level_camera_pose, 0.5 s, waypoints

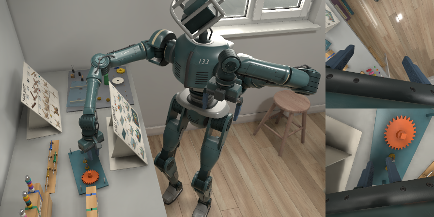R -308 1061 956, -1 100 0, -66 -1 -75, 29. L 220 685 837, 0 100 0, 84 0 -54, 110. Base. Camera 1932, 1 63 78, 100 -2 0
R423765489499600500434499425029 L555671459500600500584500446110 B500500500

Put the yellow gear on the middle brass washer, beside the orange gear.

R419764507499600500428499431040
